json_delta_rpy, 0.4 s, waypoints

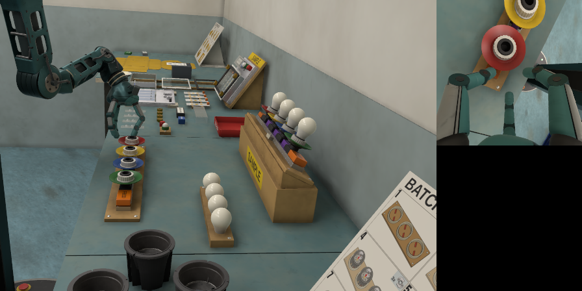R 275 209 867, 8 -43 -90, -98 -17 0, 56, tips 0 -36 153, 32 18 152, -32 18 152. Base. Camera 612 -1066 1318, -2 94 -34, 100 5 7

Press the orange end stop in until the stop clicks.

{"arm": {"position": {"x": 1.5, "y": -8.0, "z": -24.4}, "rotation": {"roll": 0.1, "pitch": -0.1, "yaw": 0.1}, "thumb": {"thumb_x": 0.0, "thumb_y": -0.2, "thumb_z": 0.0}, "index": {"index_x": 0.1, "index_y": 0.0, "index_z": -0.1}, "middle": {"middle_x": -0.6, "middle_y": 0.7, "middle_z": 0.5}}, "base": {"forward": 0.1, "left": 0.0, "turn_left": 0.0}}
